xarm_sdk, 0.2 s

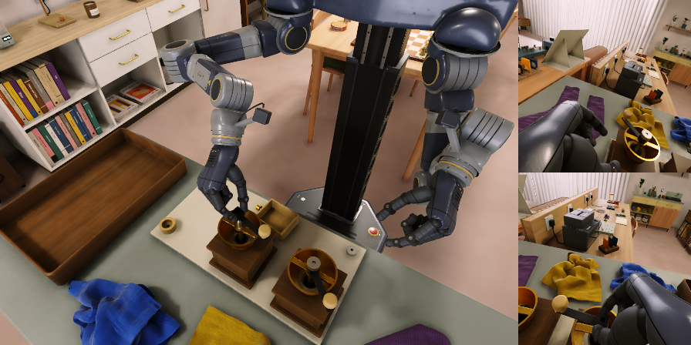R 571 -44 995, 7 45 -89, 99 -16 0, 6, tips 15 31 124, 16 59 125, 7 45 62, -10 42 56, -22 42 51. L 473 224 1025, 44 -63 -64, -82 -57 0, 24, tips 15 -20 125, 15 -74 125, 7 -43 74, -10 -40 66, -22 -40 59. Base. Camera 855 217 1515, -56 -40 -73, -55 84 -4
right.set_servo_cartesian([571.0, -43.5, 995.4, 179.9, -27.3, 81.0])
right.set_gripper_position(55)
right.move_thumb(15.1, 31.2, 124.0)
right.move_index(15.6, 59.4, 125.1)
right.move_middle(7.0, 45.3, 62.4)
right.move_ring(-9.9, 42.5, 55.9)
right.move_little(-21.8, 41.6, 50.6)
left.set_servo_cartesian([473.3, 223.6, 1025.2, -179.6, -50.0, -55.8])
left.set_gripper_position(213)
left.move_thumb(15.2, -19.5, 124.5)
left.move_index(15.1, -74.0, 125.5)
left.move_middle(6.6, -43.1, 74.3)
left.move_ring(-10.1, -40.5, 65.9)
left.move_little(-21.5, -39.5, 59.4)
base.move(0.0, 0.0, 0.0)

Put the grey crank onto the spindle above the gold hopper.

right.set_servo_cartesian([571.1, -43.3, 994.4, 180.0, -28.3, 80.4])
right.set_gripper_position(0)
right.move_thumb(18.3, 50.1, 117.5)
right.move_index(19.0, 42.4, 118.8)
right.move_middle(6.9, 44.8, 62.6)
right.move_ring(-10.0, 42.7, 55.9)
right.move_little(-21.4, 41.6, 50.5)
left.set_servo_cartesian([473.1, 223.4, 1025.4, -179.5, -50.0, -56.0])
left.move_thumb(15.3, -19.8, 124.5)
left.move_index(15.1, -73.6, 125.4)
left.move_middle(6.6, -43.1, 73.5)
left.move_ring(-10.1, -40.5, 65.8)
left.move_little(-21.3, -39.5, 59.5)
